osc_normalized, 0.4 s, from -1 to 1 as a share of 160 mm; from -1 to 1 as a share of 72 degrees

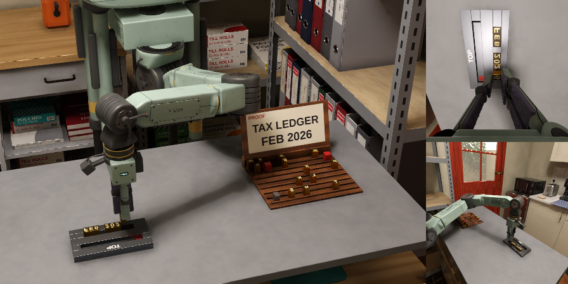R 688 -224 71, 0 0 -100, -100 5 0, 16. Base. Camera 1943 -467 998, -81 29 -51, 34 94 0

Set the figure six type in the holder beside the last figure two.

[-0.007, 0.000, -0.014, 0.003, -0.012, -0.002, 0.79, 0.000, 0.000, 0.000]
